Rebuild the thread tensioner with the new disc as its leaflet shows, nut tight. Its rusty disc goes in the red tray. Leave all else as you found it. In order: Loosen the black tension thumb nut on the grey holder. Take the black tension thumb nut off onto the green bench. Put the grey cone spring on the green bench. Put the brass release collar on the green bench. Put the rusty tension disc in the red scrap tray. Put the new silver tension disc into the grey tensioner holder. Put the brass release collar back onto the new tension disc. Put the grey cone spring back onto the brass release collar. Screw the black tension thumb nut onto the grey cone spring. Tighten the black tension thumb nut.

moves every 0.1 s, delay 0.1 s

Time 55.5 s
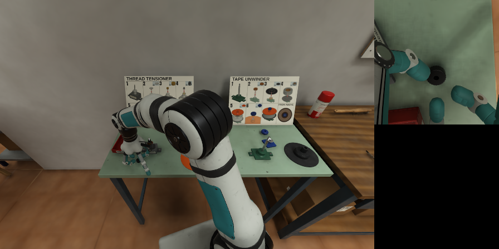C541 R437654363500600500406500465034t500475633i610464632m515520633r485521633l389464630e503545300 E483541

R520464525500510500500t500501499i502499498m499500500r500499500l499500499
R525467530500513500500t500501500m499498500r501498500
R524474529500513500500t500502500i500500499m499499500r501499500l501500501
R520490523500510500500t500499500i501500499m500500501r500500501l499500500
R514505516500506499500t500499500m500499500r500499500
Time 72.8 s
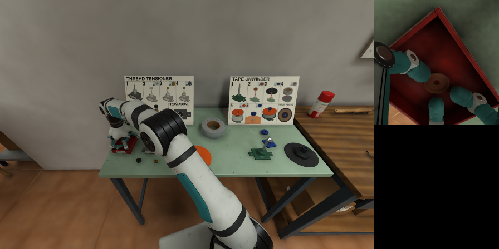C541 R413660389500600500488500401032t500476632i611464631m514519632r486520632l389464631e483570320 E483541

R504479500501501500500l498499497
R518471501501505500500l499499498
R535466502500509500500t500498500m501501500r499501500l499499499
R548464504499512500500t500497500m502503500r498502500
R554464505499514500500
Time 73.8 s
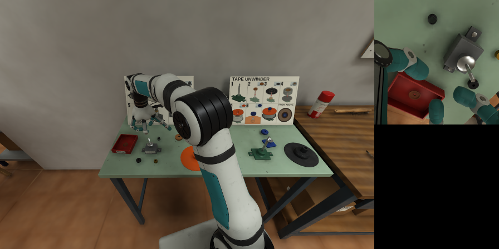C541 R450632392499600501454500411039t500473633i613463629m516523633r484522632l387463629e507548309 E483541

R564481499499516500500
R565486498500517499500
R567490497500517499500
R567493497500517499500
R567494496500517499500
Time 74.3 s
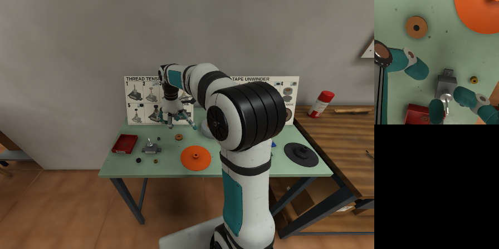C541 R485623391499600500429500430039t500473633i613463629m516523633r484522632l387463629e522540298 E483541

R566495495499517499500
R566495495499517500500
R567496496500517499500
R567495496500517499500
R567495495500517499500
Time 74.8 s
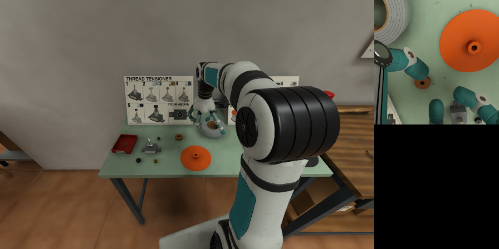C541 R520620389499600500410499456039t500473633i613463629m516523633r484522632l387463629e531537289 E483541

R567495496500517499500
R567498496500517499500
R567501497500517499500
R566507499500516499500
R565513501500516499500
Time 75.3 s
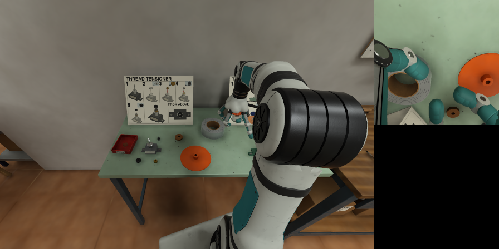C541 R556619386499600501401499487039t500473633i613463629m516523633r484522632l387463629e536537288 E483541

R563520503499515499500
R561525504500514499500
R558531505500513499500
R556535506500512499500
R552536507500510499500
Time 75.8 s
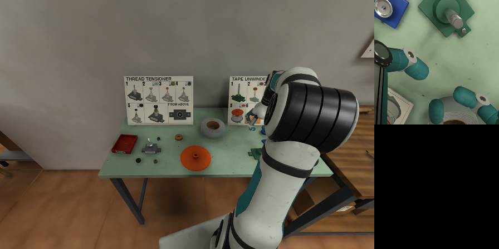C541 R589631387499600500401499515039t500473633i613463629m516523633r484522632l387463629e547541299 E483541

R547534506500509499500
R537529505500508499500
R527525504501506499500
R514519502501503499500
R504513500
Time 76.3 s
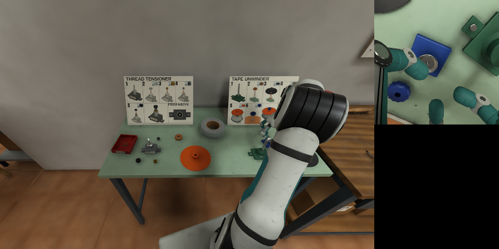C542 R613648392499600500404499528039t500473633i613463629m516523633r484522632l387463629e563549311 E483541

hold
R499501499
hold
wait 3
R499499499
R498499499
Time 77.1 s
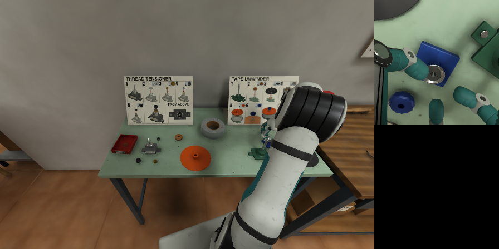C542 R614651392500600500404500529039t500473633i613463629m516523633r484522632l387463629e564550312 E483541

hold
hold
hold
R502506499
R504512500
R503512500
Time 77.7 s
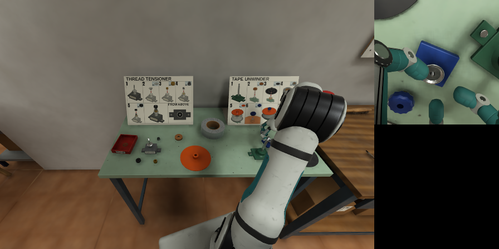C542 R614652392500600500404500528039t500473633i613463629m516523633r484522632l387463629e564550312 E483541

R501508500
hold
hold
Rt500502500m499498500r501499500
Rt500506500m497496500r503496500
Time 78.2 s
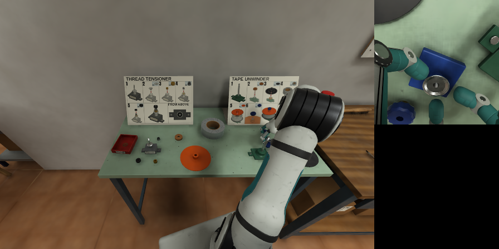C542 R615657392500600500404500528039t500473633i613463629m516523633r484522632l387463629e565552314 E483541

Rm497496500
Rt500505500m497496500r503496500
Rt500504500m497495500r503496500
Rt500499500m500499500r501500500
Rt500501499i497501502m499498499r501499499l501501501
